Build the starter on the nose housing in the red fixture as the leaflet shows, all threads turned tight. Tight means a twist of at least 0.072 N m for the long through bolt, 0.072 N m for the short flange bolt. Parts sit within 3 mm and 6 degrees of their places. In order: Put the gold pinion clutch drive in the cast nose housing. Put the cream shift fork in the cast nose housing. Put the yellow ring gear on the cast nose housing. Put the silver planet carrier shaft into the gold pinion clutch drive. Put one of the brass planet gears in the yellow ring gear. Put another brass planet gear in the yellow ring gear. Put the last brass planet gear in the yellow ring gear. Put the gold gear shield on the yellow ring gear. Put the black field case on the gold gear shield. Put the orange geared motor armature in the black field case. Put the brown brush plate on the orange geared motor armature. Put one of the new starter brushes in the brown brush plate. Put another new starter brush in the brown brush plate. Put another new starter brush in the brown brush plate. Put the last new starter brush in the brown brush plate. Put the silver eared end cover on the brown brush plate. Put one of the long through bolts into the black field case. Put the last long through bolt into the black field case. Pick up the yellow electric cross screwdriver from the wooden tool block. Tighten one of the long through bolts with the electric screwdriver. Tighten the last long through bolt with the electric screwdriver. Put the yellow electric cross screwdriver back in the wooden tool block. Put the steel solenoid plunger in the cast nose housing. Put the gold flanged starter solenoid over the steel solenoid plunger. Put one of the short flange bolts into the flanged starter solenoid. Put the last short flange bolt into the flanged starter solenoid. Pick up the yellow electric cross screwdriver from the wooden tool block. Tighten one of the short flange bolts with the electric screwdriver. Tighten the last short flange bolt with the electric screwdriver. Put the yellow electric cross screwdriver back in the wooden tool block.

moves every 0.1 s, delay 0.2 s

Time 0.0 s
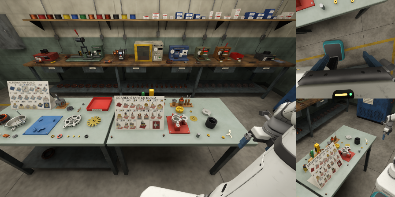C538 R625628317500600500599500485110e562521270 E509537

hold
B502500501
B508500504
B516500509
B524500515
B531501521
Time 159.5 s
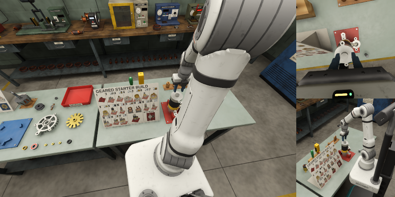C553 R550633370500600500600500501037e534517301 E485553

R524507558500533500500
R524510557500533500500
R524513557501534500500
R524516557501534500500
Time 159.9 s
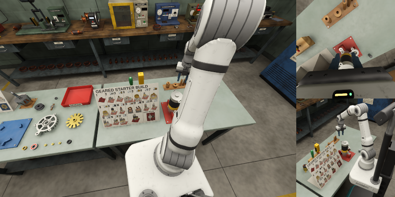C553 R559634392500600500590500456037e540525320 E485553

R524517557501533500500
R524519556501532500500
R523521553501531500500
R519522545501527500500
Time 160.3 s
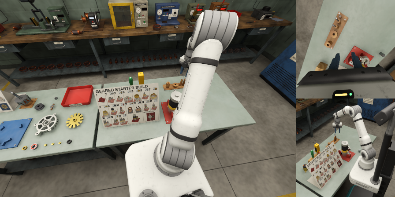C553 R569640415500600499560500420037e547540339 E485553

R515521536501521500500
R510518524501514500500
R506515514501508500500
R502509506
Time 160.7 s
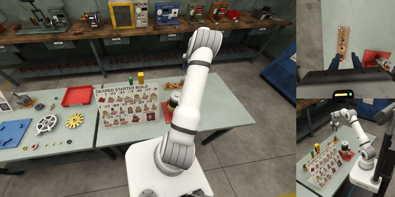C553 R576649433500600500528500404037e552555351 E485553

R500503502500501499500
hold
R500499500500500500500
hold
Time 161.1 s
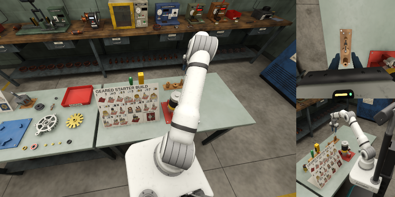C553 R577651435500600500525500403037e552558353 E485553

hold
R500506500500500500485
R500513500
R500519500
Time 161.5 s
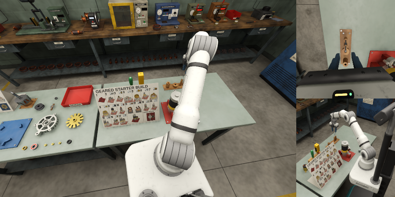C553 R577652435500600500525500403037e553558353 E485553

R500520500
R500517500
R500513499
hold
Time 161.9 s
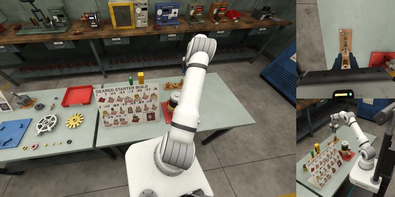C553 R577659435500600500525500403022e553561355 E485553

R500502500
hold
hold
hold
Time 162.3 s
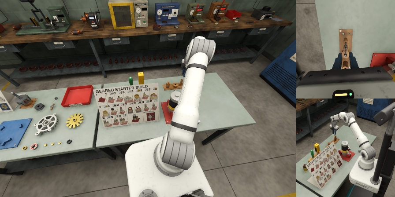C553 R577661435500600500525500403022e553562355 E485553

R500499499501500500478
hold
R500499500500500500500
R500500500
hold
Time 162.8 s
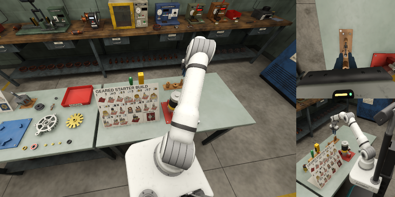C553 R577661435500600501525501403009e553561355 E485553

hold
R500496500
R500488500
R500480500
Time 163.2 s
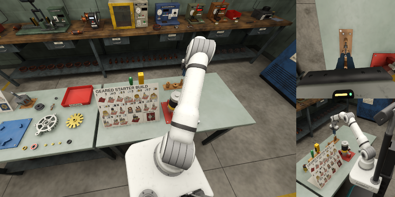C553 R577661435500600500525500403008e553561355 E485553

R500475500
R500474500
R500473500
R500473500
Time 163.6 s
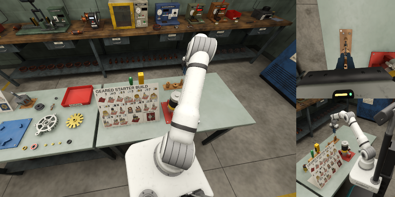C553 R577653435500600500525500403008e552557353 E485553

R501472500
R500469498
R498462495
R492457486500501500500
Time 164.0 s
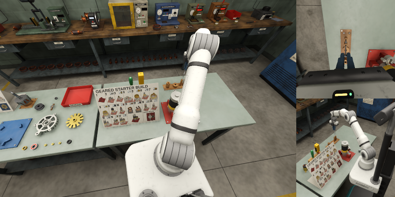C553 R577642435500600500525500403008e552553350 E485553

R484457471
R478460458500502500500
R475463451500502500500
R474467450499502500500
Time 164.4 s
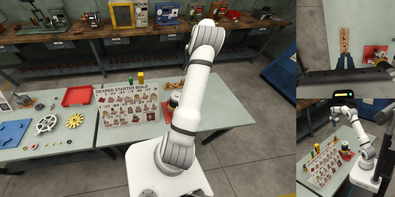C553 R573626427500600501524501403008e547540338 E485553

R473469449499502501500
R472471448499503501500
R472472447
R472475447499502500500
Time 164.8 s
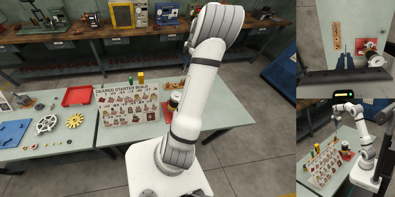C553 R562613407500600501521501402008e539524318 E485553

R473478448499502500500
R475483452499503500500
R479488458
R483496469
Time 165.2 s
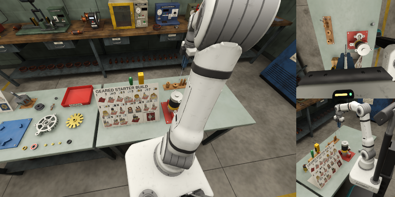C553 R552603386500600501518501402008e532516297 E485553

R489503480499501501500
R494506489
hold
hold
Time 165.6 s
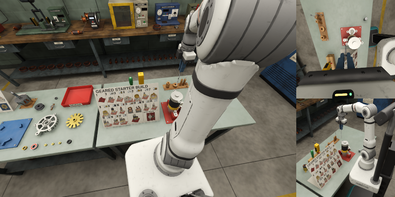C553 R546602375500600500515500401008e530514288 E485553

R500500500
hold
R500502500
R500508500
R501515500
